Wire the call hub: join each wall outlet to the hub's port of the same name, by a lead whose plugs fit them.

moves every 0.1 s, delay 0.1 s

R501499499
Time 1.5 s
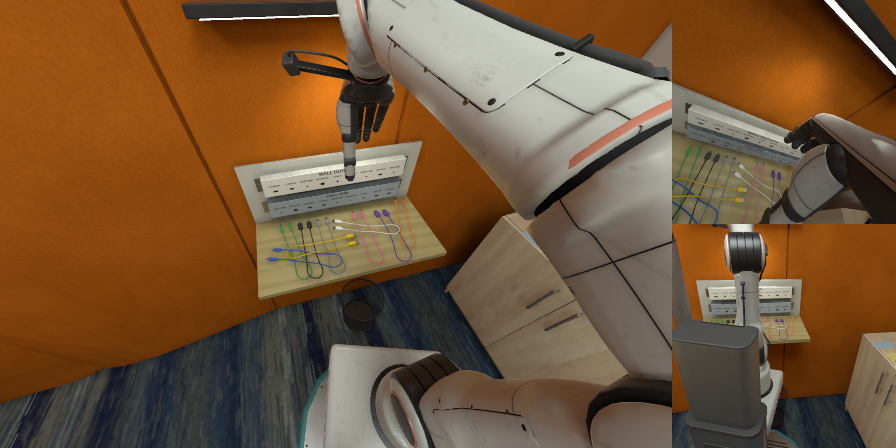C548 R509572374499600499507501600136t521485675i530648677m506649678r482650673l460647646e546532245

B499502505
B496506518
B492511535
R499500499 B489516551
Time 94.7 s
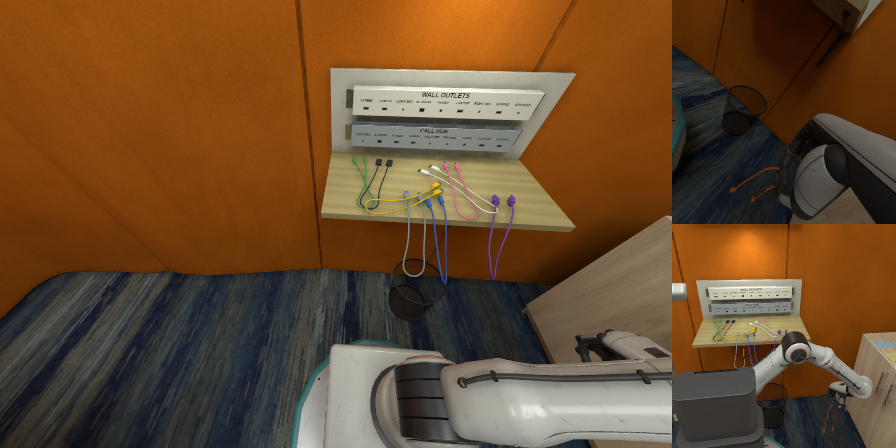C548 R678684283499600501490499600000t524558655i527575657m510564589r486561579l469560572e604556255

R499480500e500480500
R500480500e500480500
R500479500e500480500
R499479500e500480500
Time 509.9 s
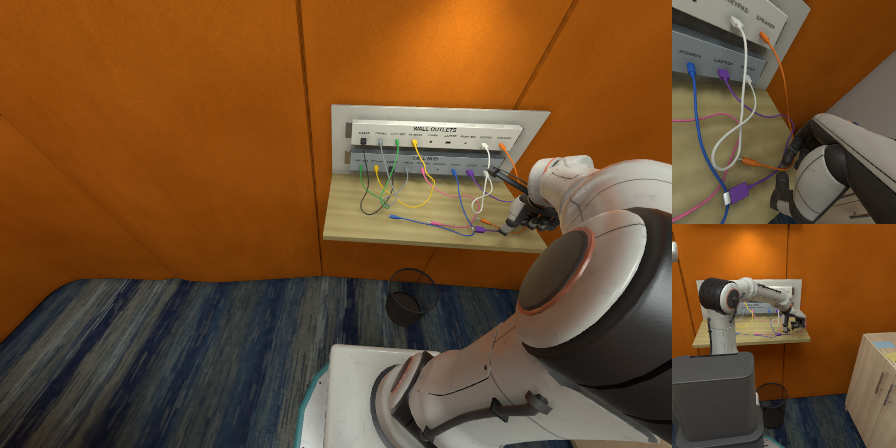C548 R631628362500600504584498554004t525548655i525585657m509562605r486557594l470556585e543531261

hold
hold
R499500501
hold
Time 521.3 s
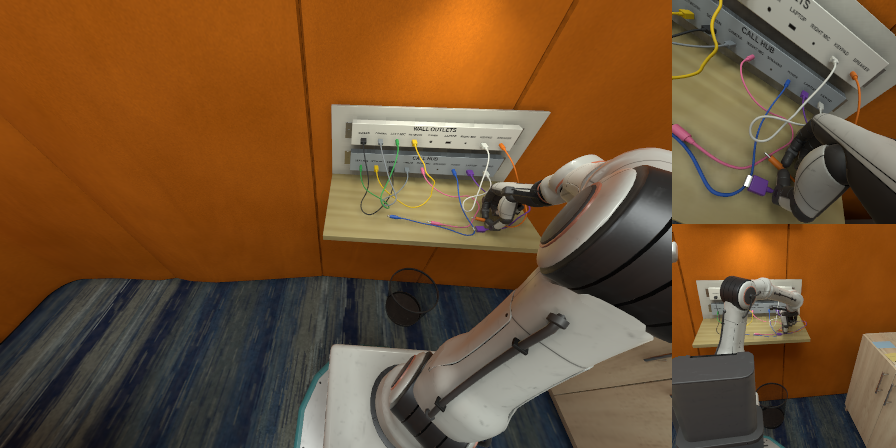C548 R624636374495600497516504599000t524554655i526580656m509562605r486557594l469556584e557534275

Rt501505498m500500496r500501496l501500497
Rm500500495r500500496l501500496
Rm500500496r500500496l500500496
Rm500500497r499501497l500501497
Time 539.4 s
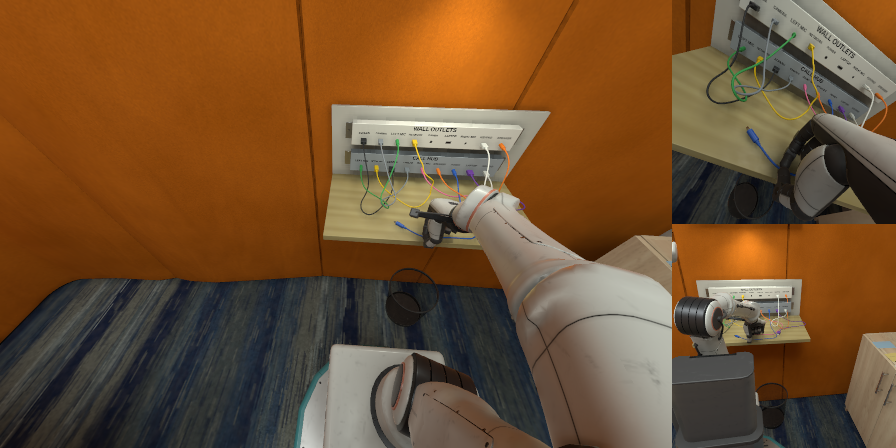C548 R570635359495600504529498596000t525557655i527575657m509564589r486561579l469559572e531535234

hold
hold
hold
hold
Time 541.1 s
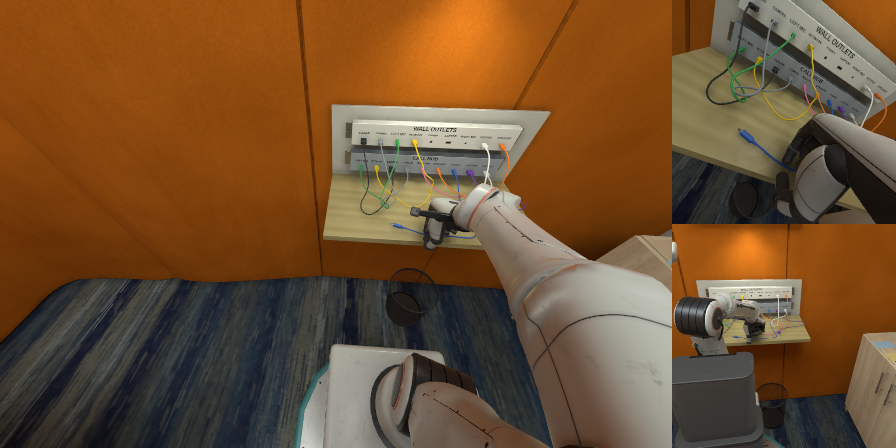C548 R570635359494600503529499596005t524548655i525586657m509562604r486557594l470556585e531535234

R513488508
R519493511500500499500
R522496513500501499500
R523499514
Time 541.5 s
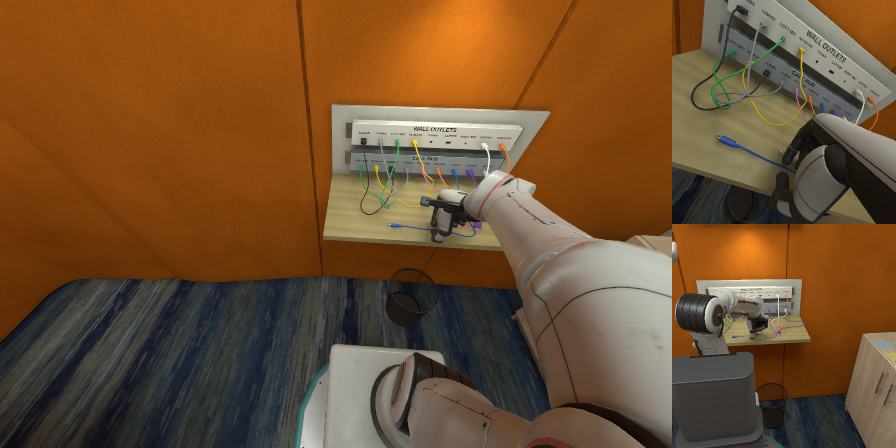C548 R577630362495600503529498596005t524548655i525586657m509562605r486557594l470556585e531534238

R525501514501502499500
R523502513501502498500
R520502511501502498500
R513501507
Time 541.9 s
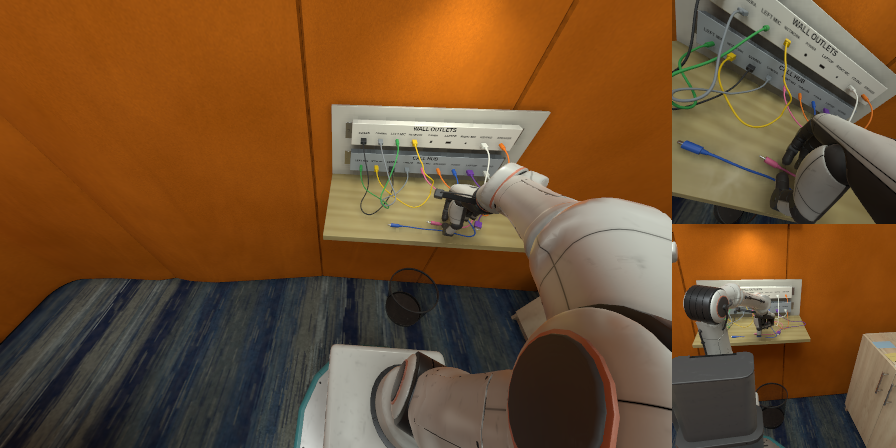C548 R587630368496600504532498595005t524548655i525586657m509562605r486557594l470556585e535532247

hold
hold
hold
hold
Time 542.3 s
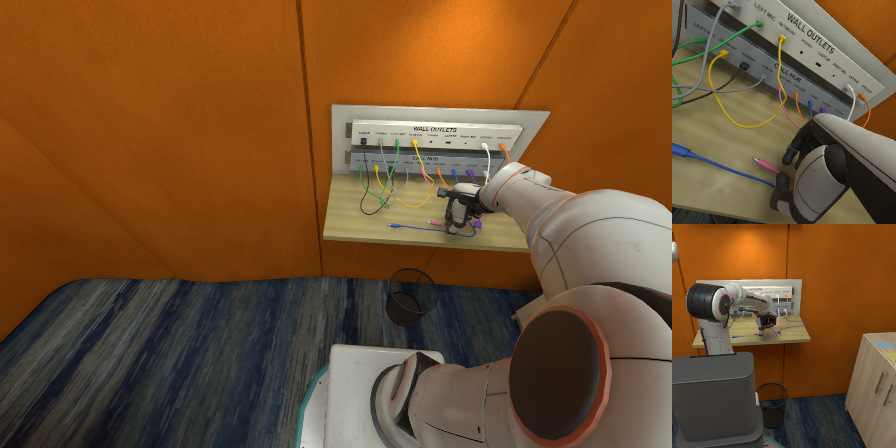C548 R589631370497600504533497595005t524548655i525586657m509562605r486557594l470556585e536531250

hold
R497505504497497501500
R493509507494494502500
R494511506495495501500
R497508503498497501500
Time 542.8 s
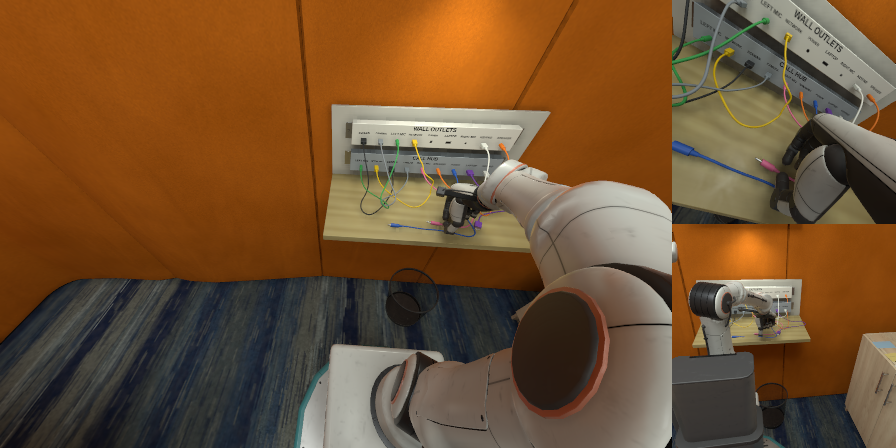C548 R588632371496600501530500596005t524548655i525586657m509562605r486557594l470556585e538531253

R499507501
R500507500
Ri500499500
Ri500500501
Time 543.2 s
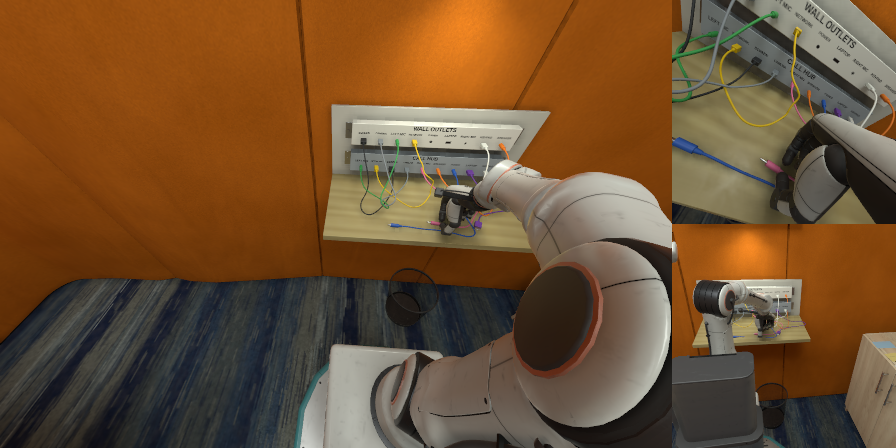C548 R587636372495600498526503597004t525548655i525584656m509562605r486557594l470556585e540531256

Rt500505500i500497501
hold
Ri500497501
Rt500503500i500497501
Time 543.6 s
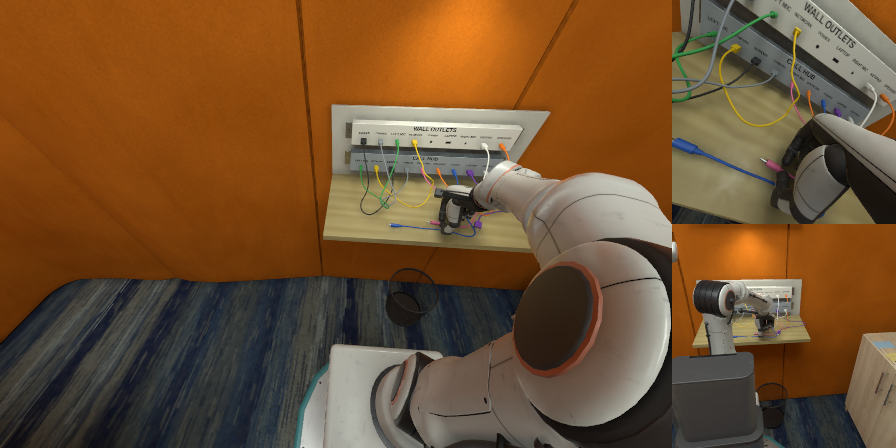C548 R587636372495600498526503597000t525551654i526582655m509562605r486557594l470556585e540531256

Rt500503500i500497501
Rt500503500i500497501
Rt500504500i500496501
hold
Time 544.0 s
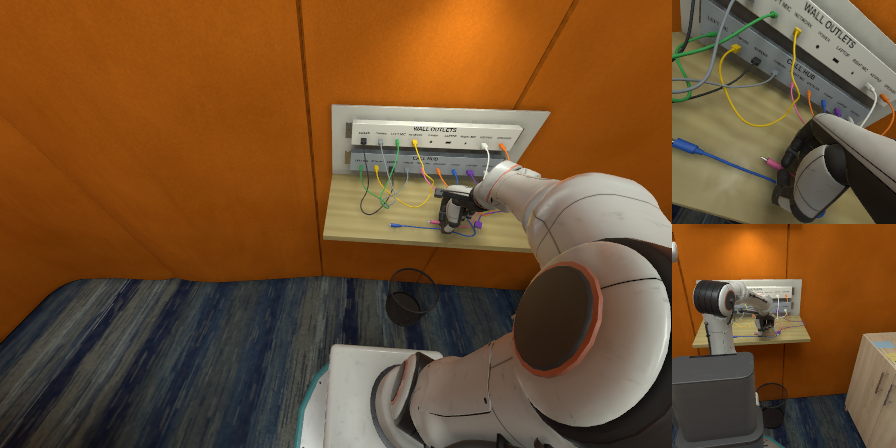C548 R587636372495600498526503597000t525554655i526580656m509562605r486557594l470556585e540531256

Rt500499500i500500501
Rt500503498i500498499m500500499r500500499l500500499
Ri500497499m500500497r500501496l501500497
Rm500500496r500500496l501500496
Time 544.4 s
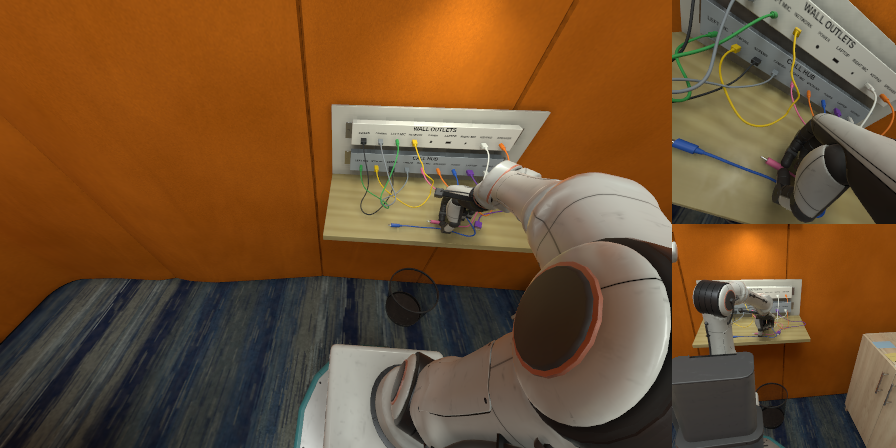C548 R587636372495600498526503597000t525555654i526578656m509562605r486557594l470556585e540531256

Rm500500496r500500496
Rm500500496r500501497l500501497
hold
Rr499501498
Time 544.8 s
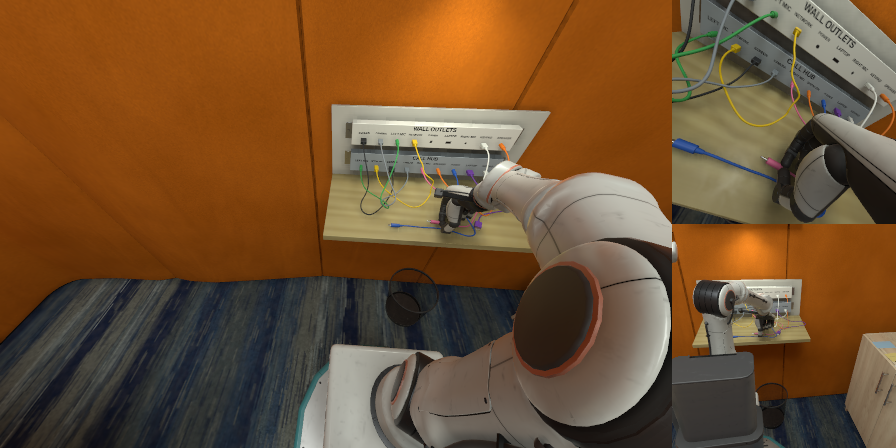C548 R587636372495600498526503597000t525556654i526578655m509562599r486557589l470556580e540531256

hold
hold
R499502498
R499499498
R500496499
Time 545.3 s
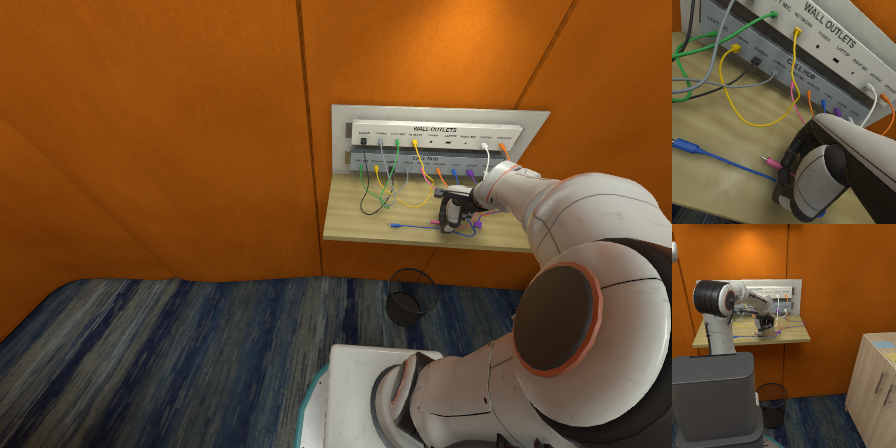C548 R587636372495600498526503597000t525556654i526578655m509562598r486558587l469557579e540531256

R500494499
R501491499
R501490499t501503499i501497499m500500498r500501498l501500499
R501493499m500500496r500501496l501501497
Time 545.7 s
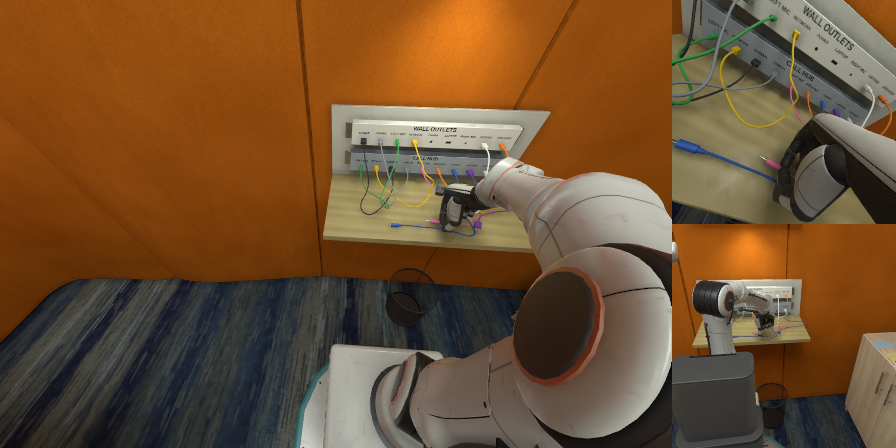C548 R587633372495600498526503597000t524557654i526577656m509562598r486558587l469557579e539531255

Rm500500496
Rm500501496r500501496l500501497
Rm500501497
Rr500502498l500501498
